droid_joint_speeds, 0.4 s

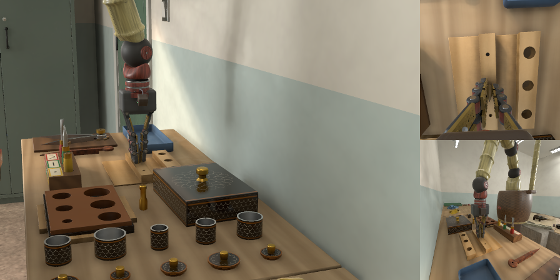R joints -32 42 35 81 1 22 -63, 519 308 47, 0 0 -100, 100 8 0, 9. Torso joints 406. Camera 345 -1112 449, 25 94 -25, 97 -25 1

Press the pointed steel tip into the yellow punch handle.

[0.00, -0.32, 0.02, 0.25, 0.00, 0.05, 0.00, 1.00, 0.000]
